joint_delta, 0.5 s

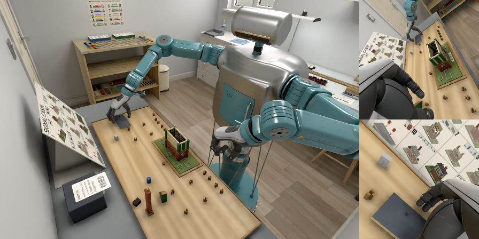R joints 108 51 -123 85 69 -36 49, 617 -341 43, 0 0 -100, 100 2 0, 73, tips 15 3 125, 21 90 125, 4 90 126. L joints 106 65 -82 100 116 -73 -34, 481 264 232, 0 0 -100, -35 94 0, 12, tips 15 -27 125, 15 -66 126, 7 -43 74. Torso joints 283. Base. Camera 844 542 680, -46 -66 -59, -84 54 4

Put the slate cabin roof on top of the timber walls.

R482495502492483512513496t500502500i500496500m500496500 L500500500500500500500499t500500500i500500500m500500499
